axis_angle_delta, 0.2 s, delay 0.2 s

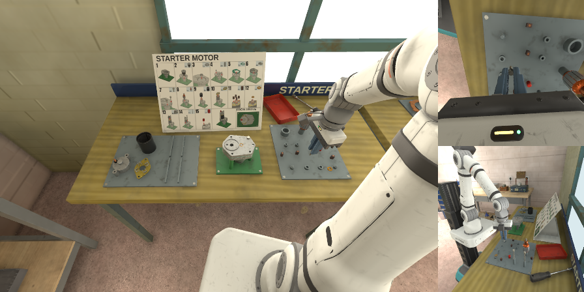R 452 -52 86, 0 0 -100, 92 38 0, 9. Camera -3 167 605, 60 14 -79, 23 -97 0

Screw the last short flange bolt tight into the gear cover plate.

position: -1.7 5.6 2.6; rotation: 0.01 0.01 1.00 17.7; gripper: 0.0
